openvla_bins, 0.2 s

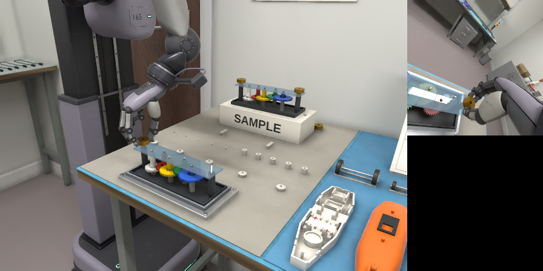R -123 6 644, 0 92 38, -90 16 -40, 17, tips 12 23 104, 20 54 105, 5 53 105, -8 36 47. Base. Camera 342, 0 -92 -40

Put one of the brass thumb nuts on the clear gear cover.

128 128 128 127 166 145 8 128 128 128 128 128 128 128 128 128 128 128 128 128 128 128
